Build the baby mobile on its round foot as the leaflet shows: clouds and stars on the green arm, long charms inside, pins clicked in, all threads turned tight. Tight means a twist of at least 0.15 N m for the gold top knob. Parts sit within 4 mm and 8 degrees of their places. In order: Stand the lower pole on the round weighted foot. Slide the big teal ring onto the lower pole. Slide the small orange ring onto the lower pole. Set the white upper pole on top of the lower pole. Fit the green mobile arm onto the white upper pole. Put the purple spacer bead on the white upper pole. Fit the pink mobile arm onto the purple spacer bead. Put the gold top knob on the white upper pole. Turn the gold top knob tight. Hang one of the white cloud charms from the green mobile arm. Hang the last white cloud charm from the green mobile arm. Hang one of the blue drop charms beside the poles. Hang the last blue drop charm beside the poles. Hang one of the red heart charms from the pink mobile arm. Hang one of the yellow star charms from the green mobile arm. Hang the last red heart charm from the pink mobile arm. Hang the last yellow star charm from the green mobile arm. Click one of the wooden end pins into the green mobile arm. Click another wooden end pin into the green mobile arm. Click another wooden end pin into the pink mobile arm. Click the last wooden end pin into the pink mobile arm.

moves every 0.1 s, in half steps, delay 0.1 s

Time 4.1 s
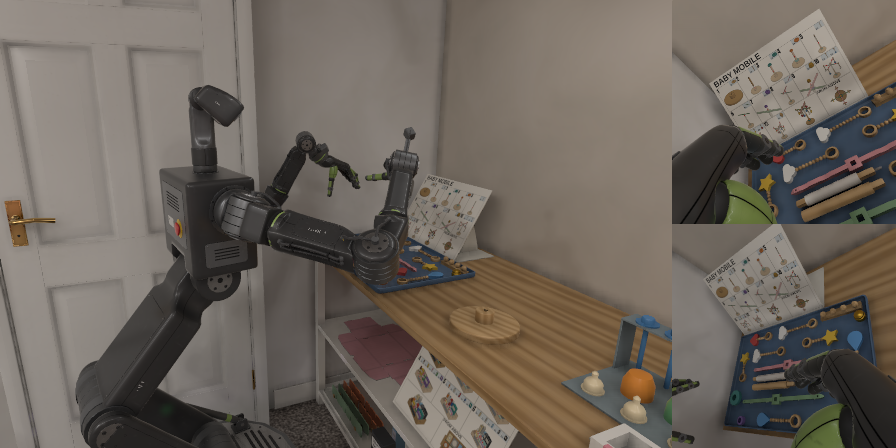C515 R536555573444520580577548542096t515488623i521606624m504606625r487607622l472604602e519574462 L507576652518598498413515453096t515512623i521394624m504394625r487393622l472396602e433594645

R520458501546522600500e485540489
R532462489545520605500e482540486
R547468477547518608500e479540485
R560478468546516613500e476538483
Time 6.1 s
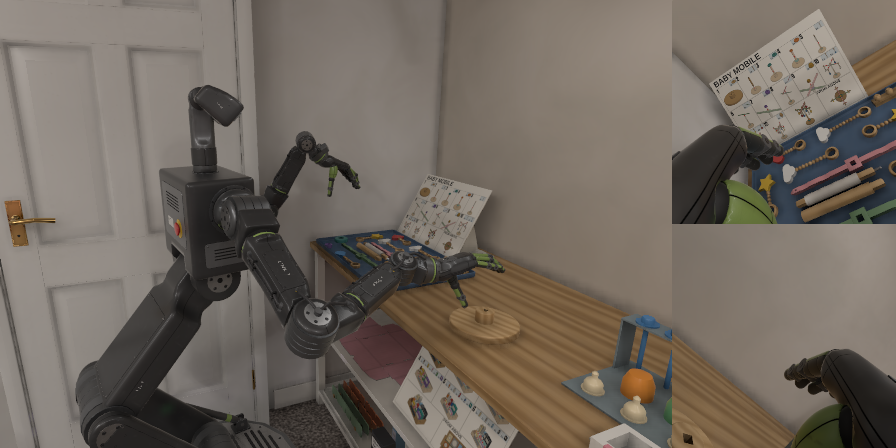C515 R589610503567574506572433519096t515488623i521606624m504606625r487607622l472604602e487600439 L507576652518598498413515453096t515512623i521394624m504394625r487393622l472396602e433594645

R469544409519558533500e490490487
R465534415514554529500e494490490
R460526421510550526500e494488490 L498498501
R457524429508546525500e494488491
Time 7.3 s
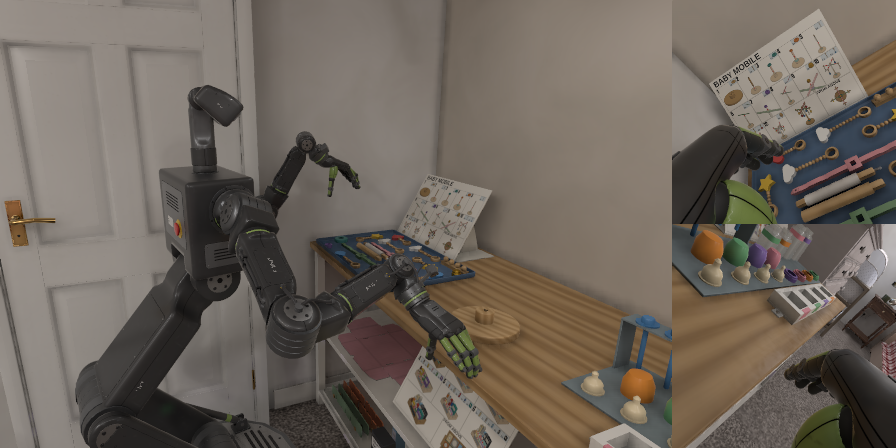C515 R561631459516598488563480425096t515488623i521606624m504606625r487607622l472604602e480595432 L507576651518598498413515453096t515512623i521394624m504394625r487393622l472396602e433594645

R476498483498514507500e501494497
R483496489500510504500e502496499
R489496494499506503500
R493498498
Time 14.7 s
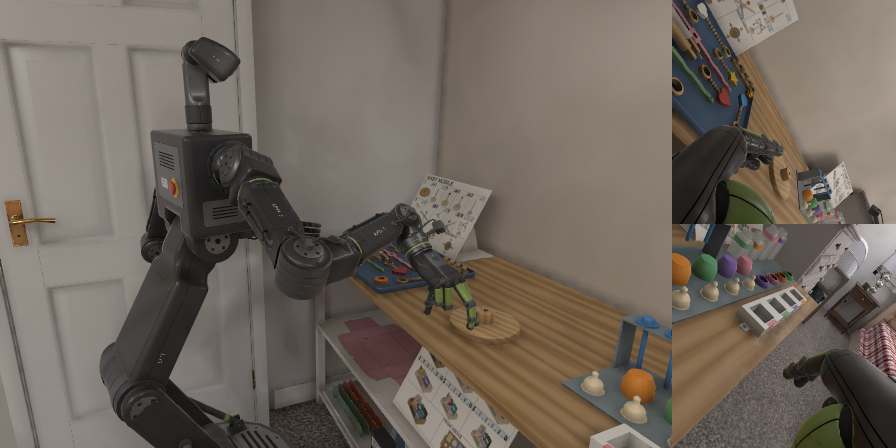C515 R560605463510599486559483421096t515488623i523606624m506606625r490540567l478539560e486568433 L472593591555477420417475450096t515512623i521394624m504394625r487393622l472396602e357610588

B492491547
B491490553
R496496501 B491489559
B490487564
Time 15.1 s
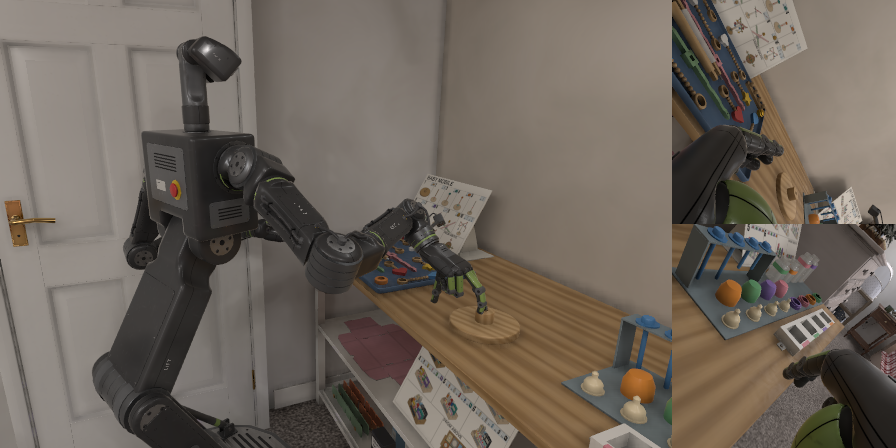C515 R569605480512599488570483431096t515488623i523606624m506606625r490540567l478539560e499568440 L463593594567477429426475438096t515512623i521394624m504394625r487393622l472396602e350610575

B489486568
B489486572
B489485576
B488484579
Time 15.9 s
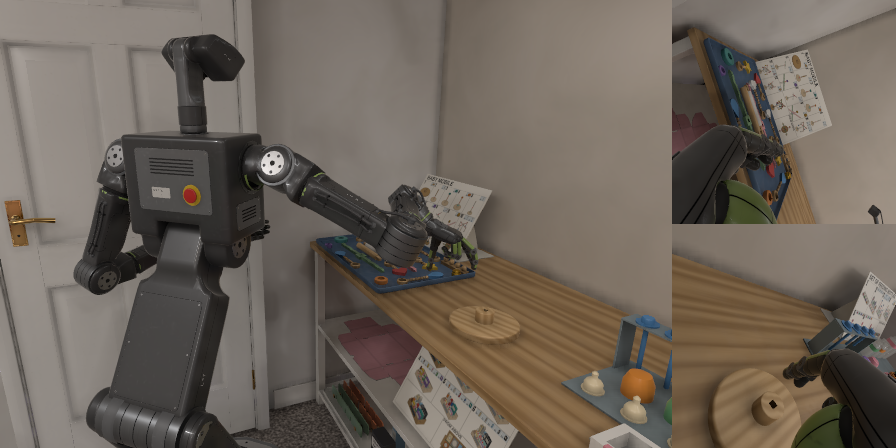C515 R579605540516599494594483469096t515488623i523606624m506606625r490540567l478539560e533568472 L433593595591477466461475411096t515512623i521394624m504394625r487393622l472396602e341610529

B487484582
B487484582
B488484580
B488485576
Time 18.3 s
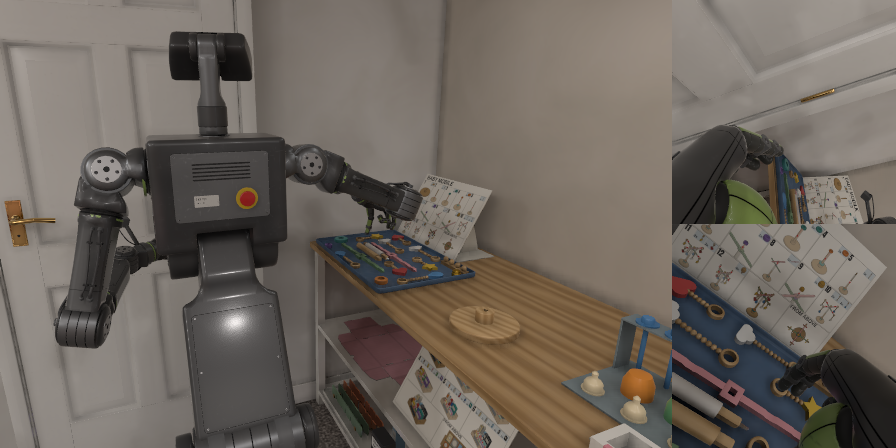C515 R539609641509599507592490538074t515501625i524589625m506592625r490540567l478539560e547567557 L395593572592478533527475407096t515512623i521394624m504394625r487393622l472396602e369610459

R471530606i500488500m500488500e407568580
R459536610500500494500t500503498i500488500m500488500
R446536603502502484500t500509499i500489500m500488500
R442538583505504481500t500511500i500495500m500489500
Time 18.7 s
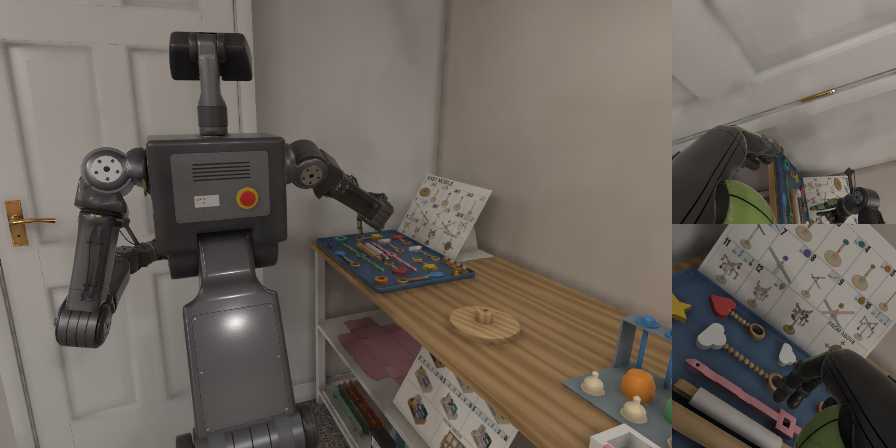C515 R533617664509599505592489538053t515507624i524572625m506576625r490540566l478539560e529577575 L395593572592477533527475407096t515512623i521394624m504394625r487393622l472396602e369610459

R462548545506502487500t500513500i500497500m500495500
R485552512t500512500m500497500
R499532496t500504500
R500508496t501510498i499493498m500493498r500500498l501500499
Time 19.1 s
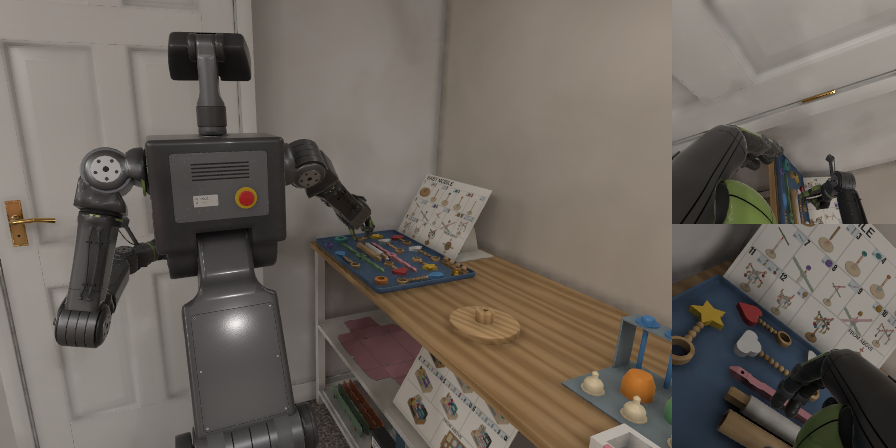C515 R526627673517598507591482536031t515522624i524568625m506568625r490540566l478539560e514580584 L395593573592477533527475407096t515512623i521394624m504394625r487393622l472396602e369610459

Rt500504500i500499500m501500500r500500499l501500500
Rt501514497i499494499m500494498r500500499l500500499
R497502499t499500501i500503501m500503501r500500501l500500501
R500518496
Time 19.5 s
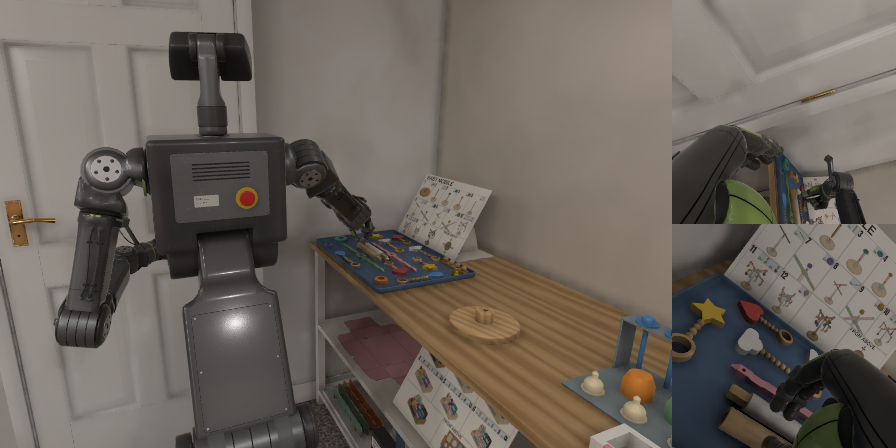C515 R527628673517598508591481536017t516531623i523563625m506563624r490540565l479539559e513581584 L395593573592477533527475407096t515512623i521394624m504394625r487393622l472396602e369610459

R502530493498502501500
R502530493
R496522495500500500500t500499500
R491514495
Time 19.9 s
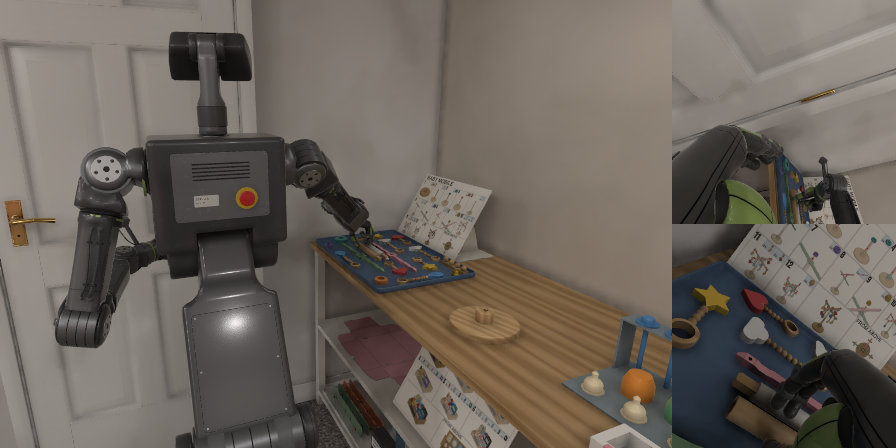C515 R527634672517598506592482535025t515527624i523567625m506567625r490540566l479539560e512582584 L395593573592477533527475407096t515512623i521394624m504394625r487393622l472396602e369610459

R489508494
R493506494
R497506497
hold
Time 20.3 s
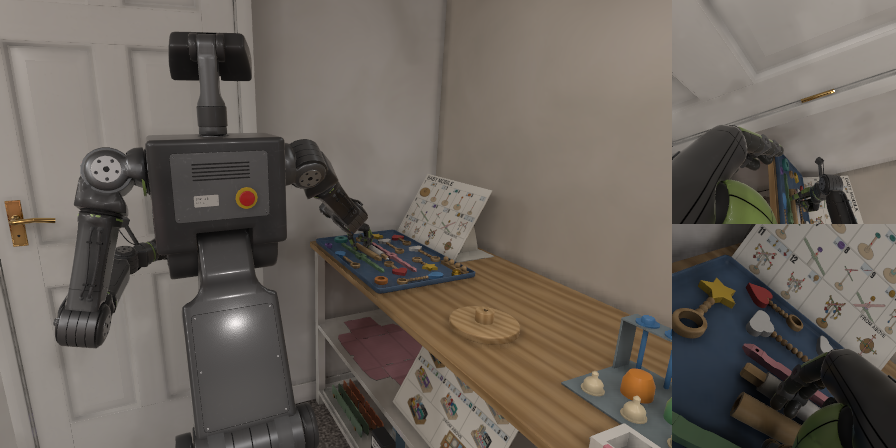C515 R526636671517598507592482536026t515526624i523567625m506567625r490540566l479539560e511583584 L395593573592477533527475407096t515512623i521394624m504394625r487393622l472396602e369610459

hold
hold
hold
Rt501508500i498493500m498492500
hold
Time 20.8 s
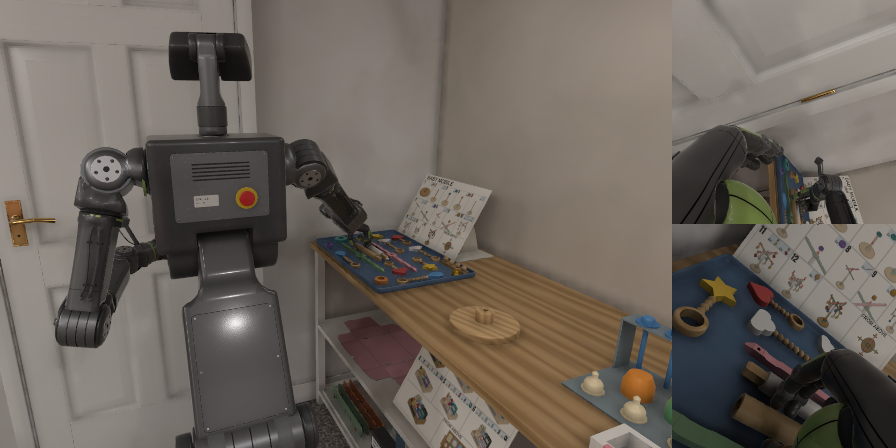C515 R525637671517598507592482536025t515527624i523567626m506567626r490540566l479539560e510583584 L395593573592477533527475407096t515512623i521394624m504394625r487393622l472396602e369610459

hold
Rt501510499i499494499m499491498
Rt501515497i498492498m500488496
Rt501519496i498490498m500486495
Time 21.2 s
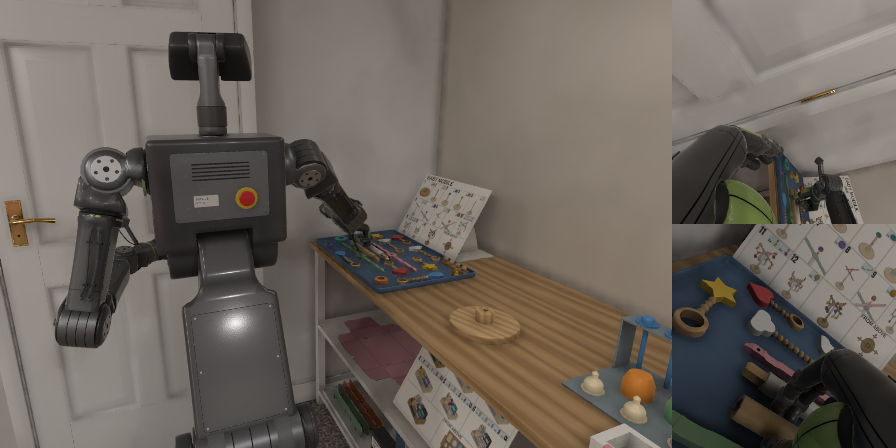C515 R525637671517598507592482536018t515529626i521562626m503562627r490540566l479539560e510583584 L395593573592477533527475407096t515512623i521394624m504394625r487393622l472396602e369610459

R499500496t502523493i499489496m501485493
Rt502526491i500488495m502485492
Rt502527491i501489496
hold
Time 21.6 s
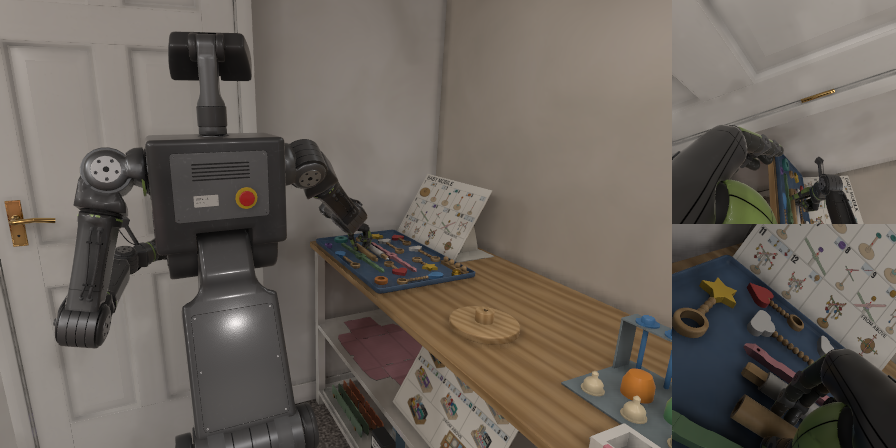C515 R525637671517598507592482536016t516529626i520560626m503560626r490540566l479539560e510583584 L395593573592477533527475407096t515512623i521394624m504394625r487393622l472396602e369610459

hold
R501468497 L488522470488506509500
R503434492501502502500 L479548442477510518500
R522410470502502510500 L474562422471514524500
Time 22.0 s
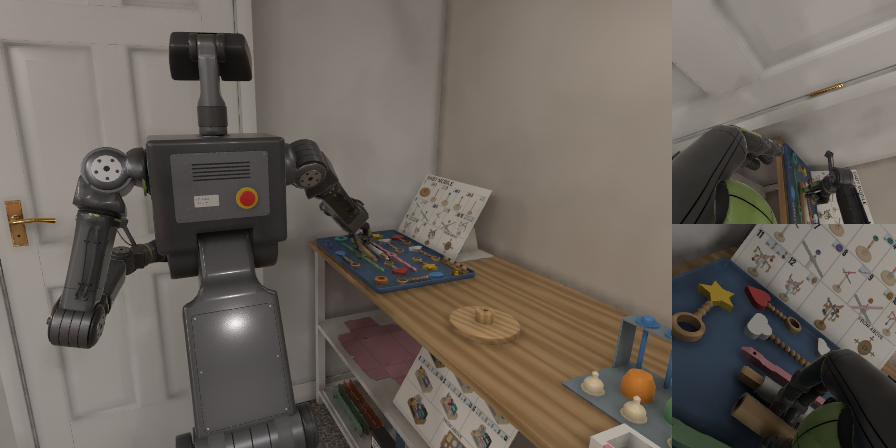C515 R526632671517598507592482536011t516532625i521559625m504557624r490540566l479539560e511583583 L394597569593484532526471408096t515512623i521394624m504394625r487393622l472396602e367609457

R542408443500502522500t497491502i500505502m499508504e590474456 L471570415467516526500
R564416423500504532500i500505501e608464436 L472572412466518528500
R573428413501506536500 L475574415466518528500
R574436415502506533500m500503501 L476570423467516526500
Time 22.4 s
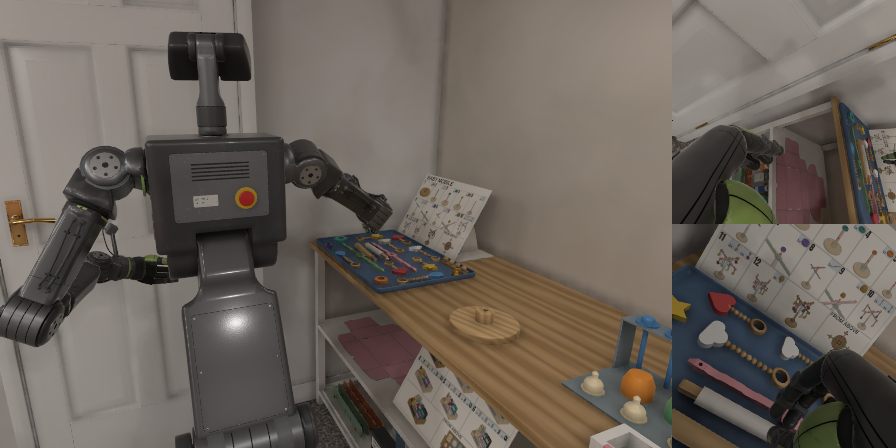C515 R535615659499600508594498533007t514537624i521559625m504558625r490540566l479539560e529578574 L388613550597510521523453415096t515512623i521394624m504394625r487393622l472396602e354598444

R571442423503506531500 L476566428469514525500
R564448432505506528500 L477558436472514522500
R558454441505506524500 L481550445475512518500
R542470460503504514500 L488536464484508513500
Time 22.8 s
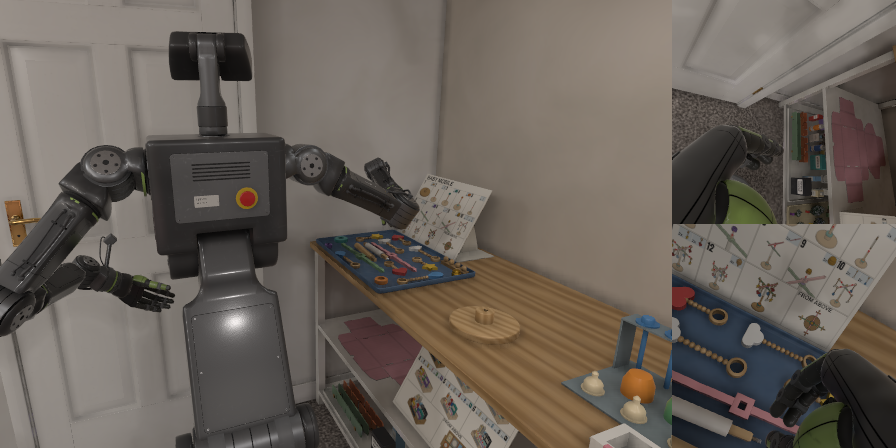C515 R549603643478597512594518530010t513535624i521560625m504560625r490540566l479539560e545572557 L383628535595529507524439424096t515512623i521394624m504394625r487393622l472396602e345589437

R517488483 L494516485
R501496497 L497502497498502501500
hold
hold
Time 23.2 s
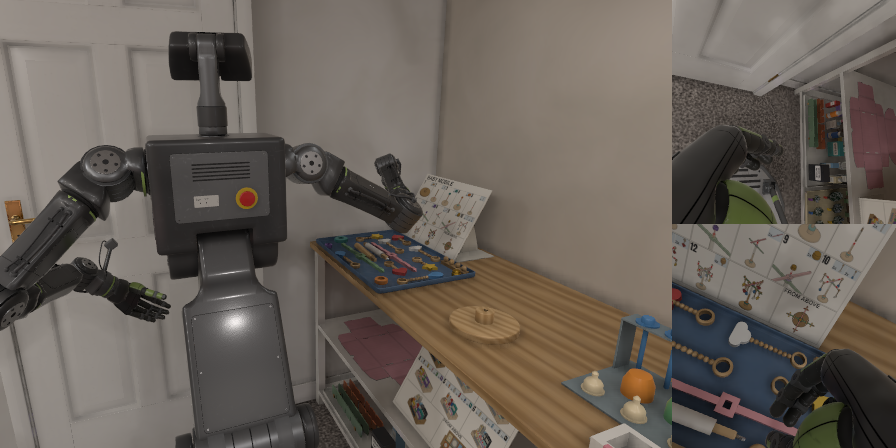C515 R553600639474596513593522529010t513535624i521560625m504560625r490540566l479539560e546573552 L382631531594534502525436427096t515512623i521394624m504394625r487393622l472396602e343586436

hold
hold
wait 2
B501501500
B506505496
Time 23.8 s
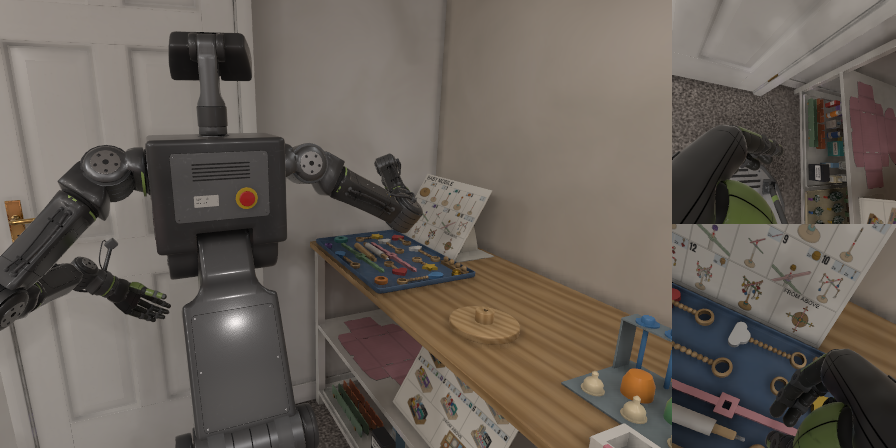C515 R553600639474596513593521529010t513535624i521560625m504560625r490540566l479539560e546573552 L382631531594534502525436427096t515512623i521394624m504394625r487393622l472396602e343586437

B516511489
R494498502500500500500 B527519481
R490498506 L490502506 B536526475
B543531471
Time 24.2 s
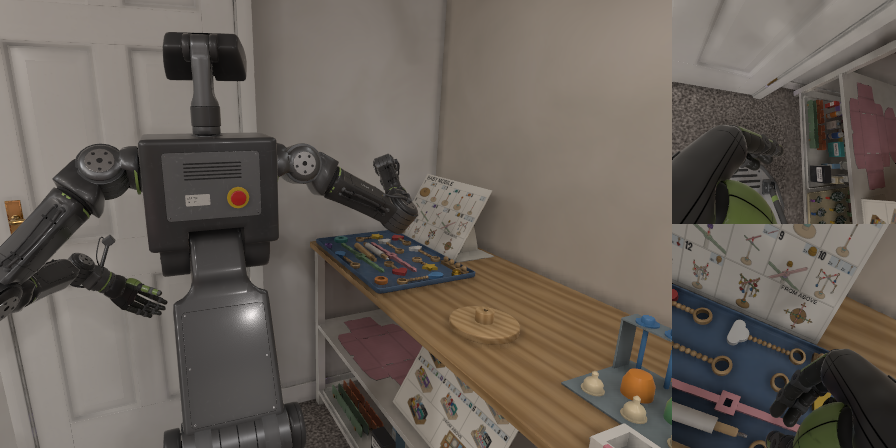C515 R551601639474595515594522525010t513535624i521560625m504560625r490540566l479539560e541573553 L376631538594534499522436426096t515512623i521394624m504394625r487393622l472396602e334586444

B549534467
B551536465
B551536464
B549534466
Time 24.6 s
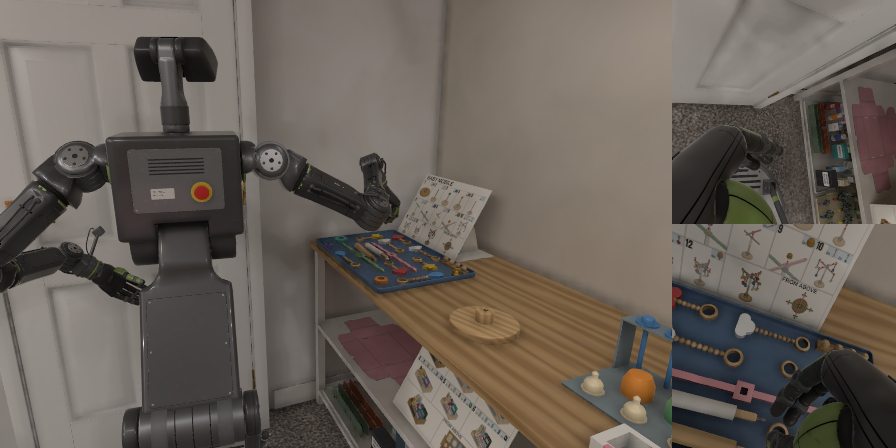C515 R542600642476596517596522515010t513535624i521560625m504560625r490540566l479539560e525573556 L357631559594534489514436424096t515512623i521394624m504394625r487393622l472396602e309586467

B545531469
B537526474
B528521480
B519514487
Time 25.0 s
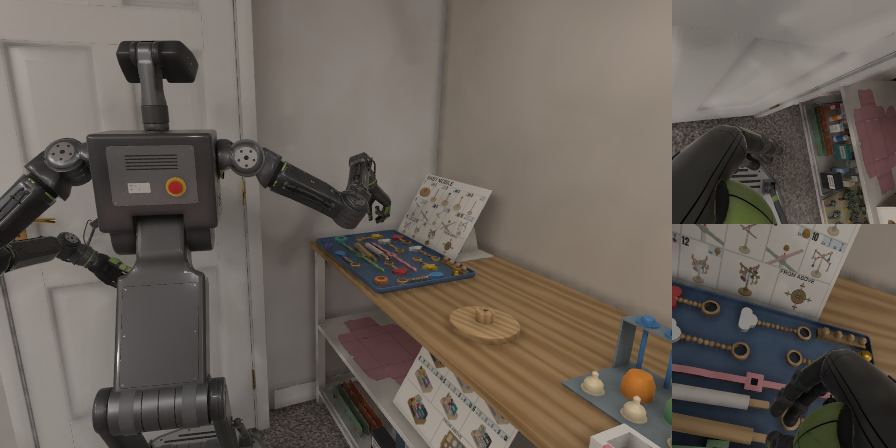C515 R535600644478596519597521506010t513535624i521560625m504560625r490540566l479539560e510573560 L344632578592533481507436424096t515512623i521394624m504394625r487393622l472396602e287586492

hold
hold
hold
hold
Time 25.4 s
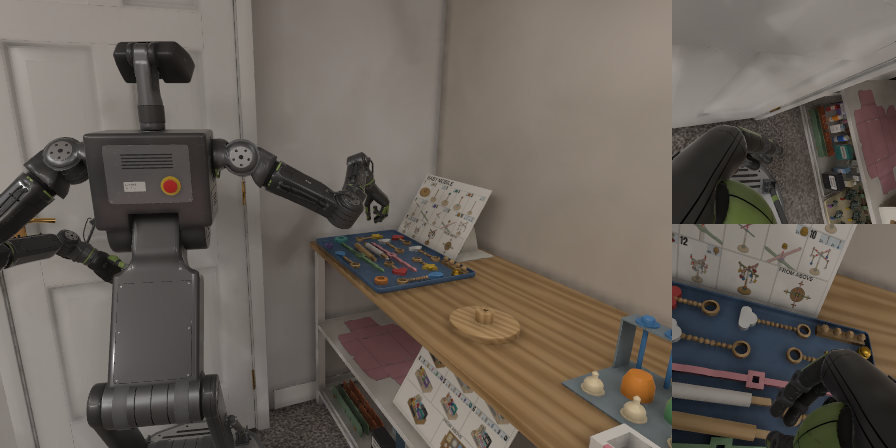C515 R534600644478596519598522505010t513535624i521560625m504560625r490540566l479539560e506573561 L342631581592534479506436423096t515512623i521394624m504394625r487393622l472396602e281586498

hold
hold
hold
hold
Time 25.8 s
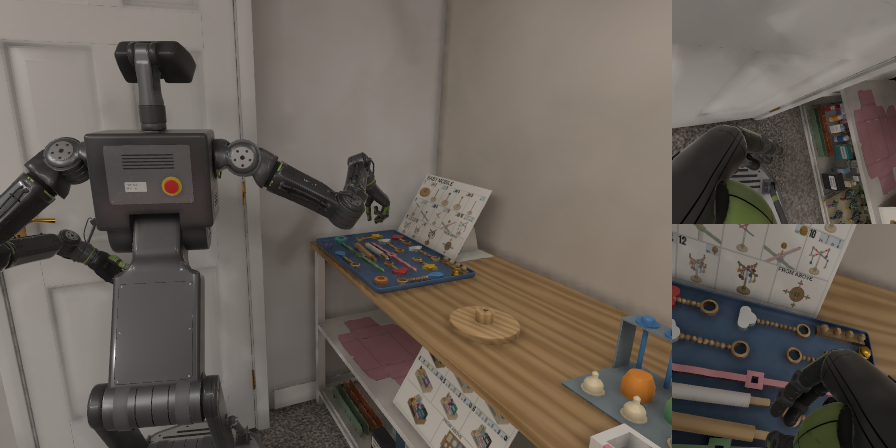C515 R534600644478596519597522505010t513535624i521560625m504560625r490540566l479539560e507573561 L342631581592534479506436423096t515512623i521394624m504394625r487393622l472396602e282586499

hold
hold
R483518534495492487500t502495500i502505500m502505500
R468540573492482473500t502492500i502508500m502508500
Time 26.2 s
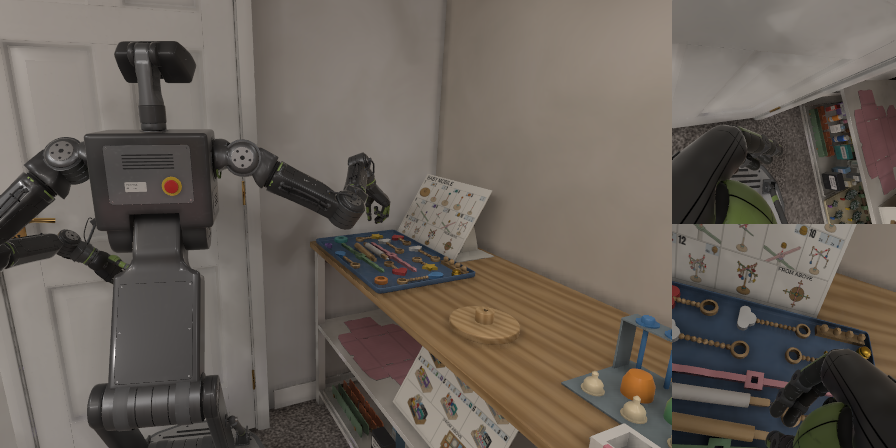C515 R534601645479596519598521505010t513534624i521560625m504560625r490540566l479539560e507573561 L343631581592534479506436423096t515512623i521394624m504394625r487393622l472396602e282586499

R461552593489478466500e480510570
R460558595488476464500t500496500e460532584
R460564595488476464500
R464568585491478465500t500499500
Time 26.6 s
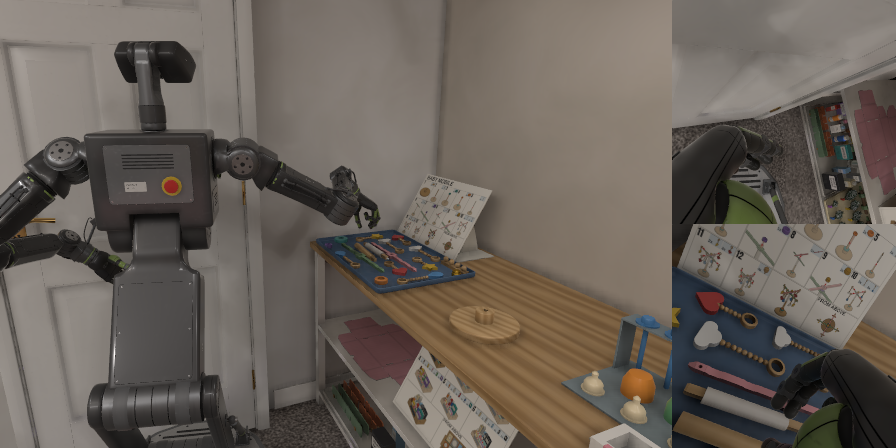C515 R528613664501600507598497521026t515527624i523568625m506567625r490540566l479539560e503574575 L343631581592534479506436423096t515512623i521394624m504394625r487393622l472396602e282586499

R474568555495486476500
R487564522
R494542502501498497500
hold
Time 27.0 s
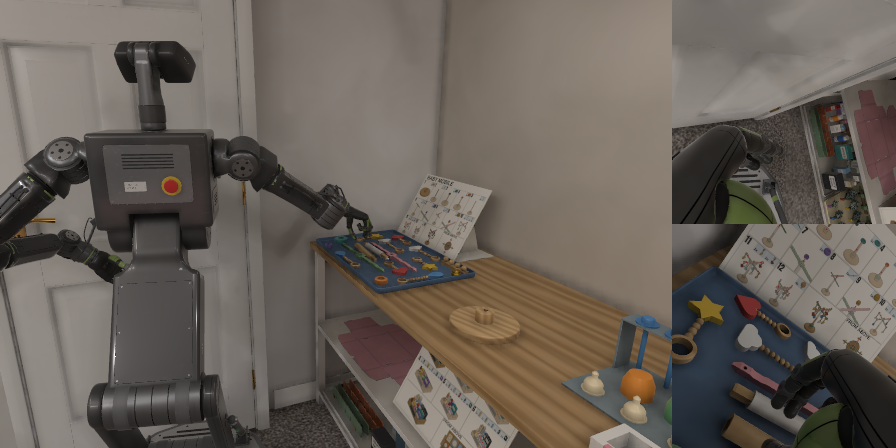C515 R524628673514599504594485530026t515526624i523568625m506567625r490540566l479539560e493581586 L342631581592534479506436423096t515512623i521394624m504394625r487393622l472396602e282586499

R499500498
hold
hold
R498510501
R500526500503500501500
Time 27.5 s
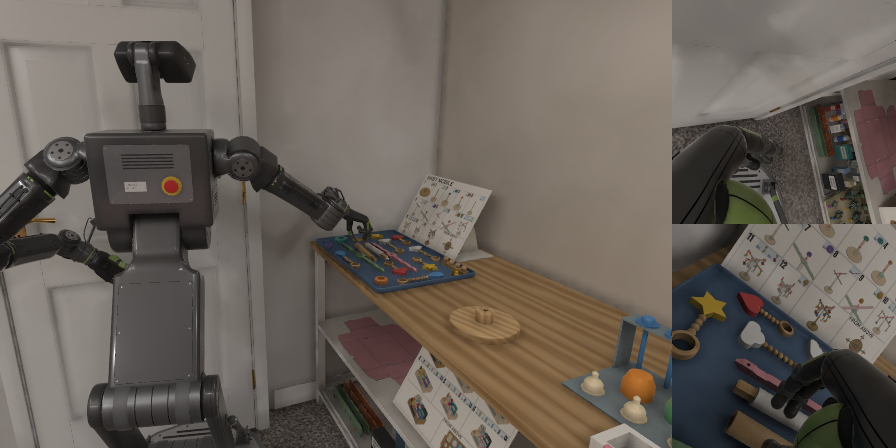C515 R524629673514599504594485530026t515526624i523568625m506567625r490540566l479539560e493581586 L342631581592534479506436423096t515512623i521394624m504394625r487393622l472396602e282586499

R500530500
R500522500
R497520499
R497518499
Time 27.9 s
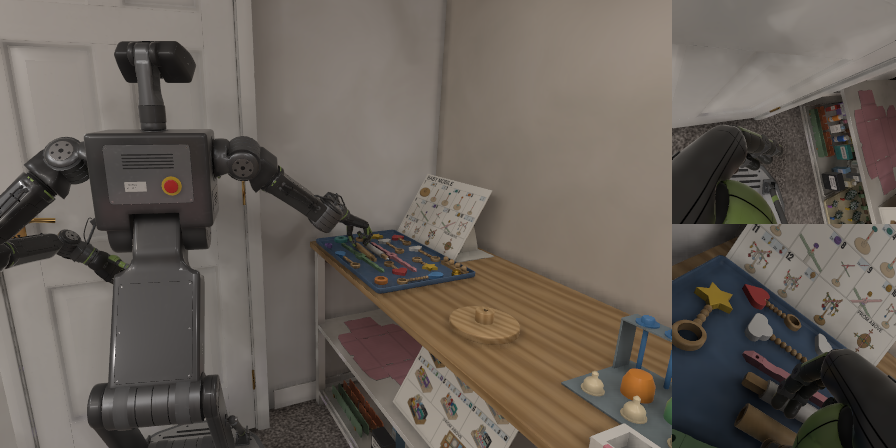C515 R525634674514599505594485530026t515526624i523568625m506567625r490540566l479539560e491583586 L342631581592534479506436423096t515512623i521394624m504394625r487393622l472396602e282586499

R499512498
hold
hold
Rt501507500i498492500m498498500
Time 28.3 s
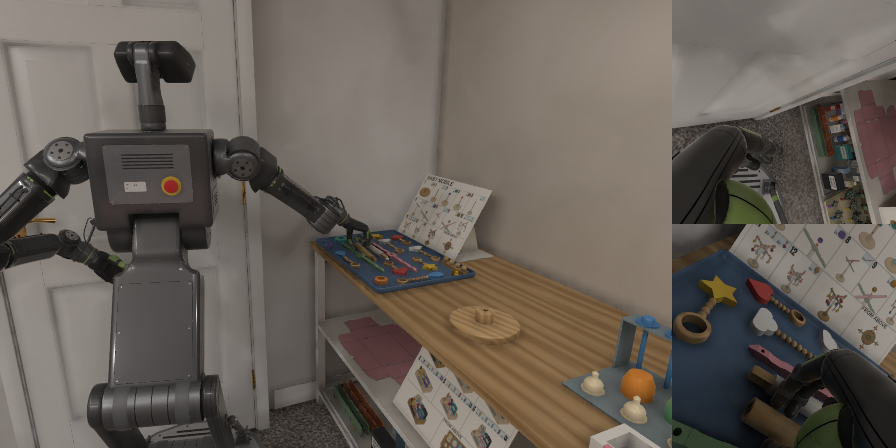C515 R524637674514599505594485530026t515526624i523568625m506567625r490540566l479539560e490584587 L342631581592534479506436423096t515512623i521394624m504394625r487393622l472396602e282586499

Rm497491500
Rm498491501
Rt500508499i499492499m499493500
Rt501513499i498490499
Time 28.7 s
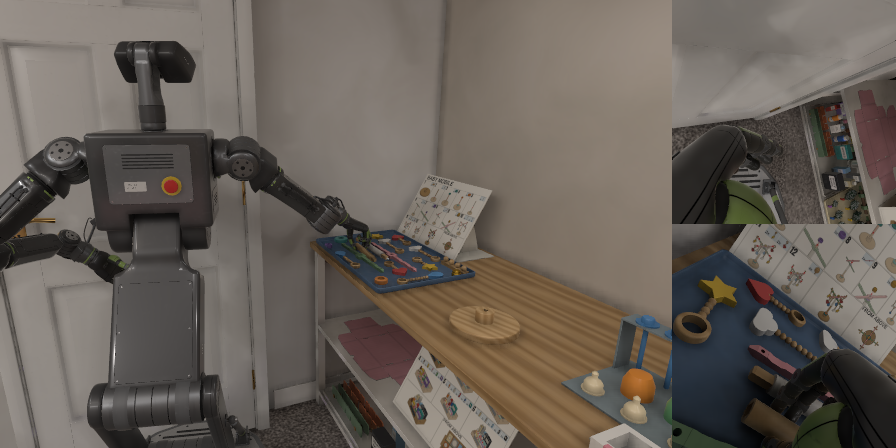C515 R525637674514599505594485530019t515529625i521563626m503563627r490540566l479539560e490584587 L342631581592534479506436423096t515512623i521394624m504394625r487393622l472396602e282586499

Rt501518497i498490498
Rt502522495i499487496
R499502498t503525492i500488496
Rt502523492i501489496
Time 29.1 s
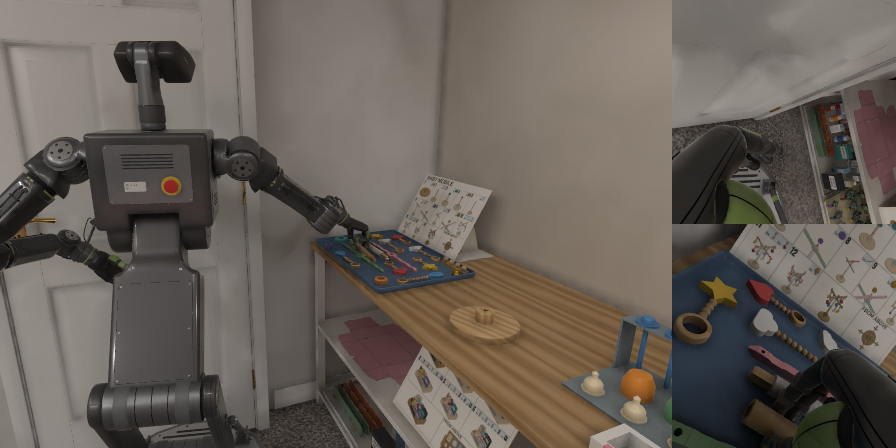C515 R524637674514599506594485530017t515530626i520562627m502563627r490540566l479539560e490584587 L342631581592534479506436423096t515512623i521394624m504394625r487393622l472396602e282586499

hold
hold
hold
R500468500
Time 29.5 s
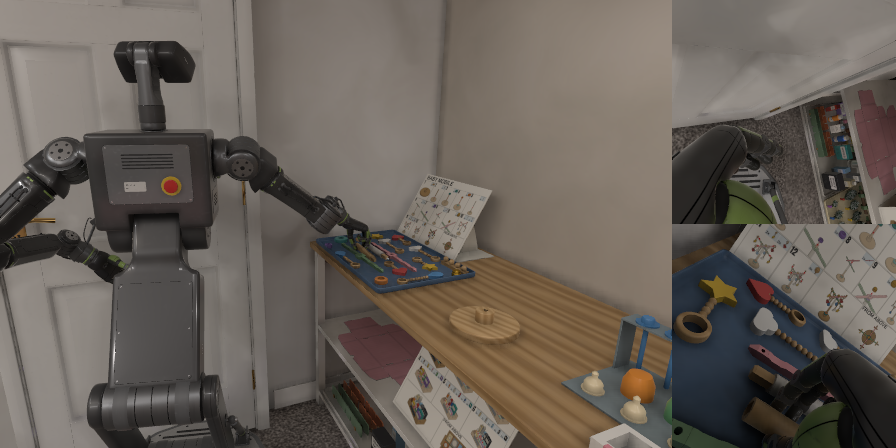C515 R524637674514599505594485530017t515532626i522563627m502564628r490540566l479539560e490584587 L342631581592534479506436423096t515512623i521394624m504394625r487393622l472396602e282586499

R502434495501500502500
R518410474503502507500e548462468
R533406446505502513500
R544412427507504519500
